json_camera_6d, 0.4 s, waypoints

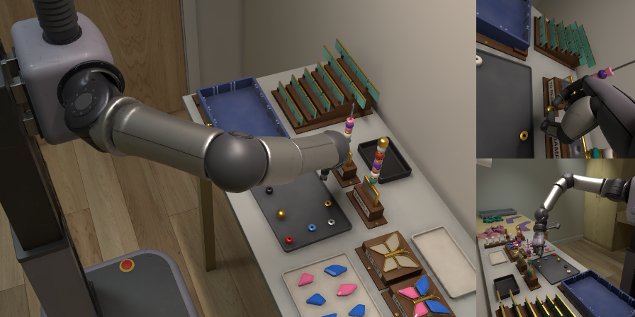R 193 28 1323, 1 67 75, 31 -71 63, 4, tips 14 26 91, 15 48 92, 6 37 53, -8 36 47. Base. Camera 1088, 0 -67 -75
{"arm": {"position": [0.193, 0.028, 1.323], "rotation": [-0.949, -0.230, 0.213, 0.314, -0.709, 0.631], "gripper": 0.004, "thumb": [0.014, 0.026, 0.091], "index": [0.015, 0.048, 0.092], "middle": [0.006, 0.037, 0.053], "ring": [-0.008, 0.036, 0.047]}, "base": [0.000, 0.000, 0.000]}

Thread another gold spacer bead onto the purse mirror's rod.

{"arm": {"position": [0.198, -0.012, 1.291], "rotation": [-0.791, -0.453, 0.411, 0.612, -0.592, 0.524], "gripper": 0.000, "thumb": [0.015, 0.030, 0.089], "index": [0.016, 0.044, 0.090], "middle": [0.006, 0.037, 0.053], "ring": [-0.008, 0.035, 0.048]}, "base": [0.000, 0.000, 0.000]}
